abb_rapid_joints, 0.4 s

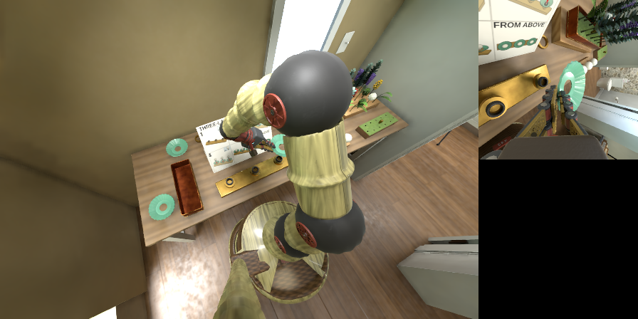R joints -18 3 29 116 -52 62 56, 432 -73 218, 0 -73 -69, 0 -69 73, 4. Torso joints 240. Base. Camera 39 179 893, 46 -10 -88, -21 -98 0
MoveAbsJ [-17.7,3.4,29.0,116.3,-51.8,61.8,56.1], vmax, fine, tool0;
g_MoveTo 3.6;
Set_torso [240.3];
Set_base [0.0,0.0,0.0];

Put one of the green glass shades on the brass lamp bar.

MoveAbsJ [-19.3,11.1,32.6,115.3,-57.2,58.9,67.3], vmax, fine, tool0;
g_MoveTo 0.0;
Set_torso [238.5];
Set_base [0.3,0.0,0.0];
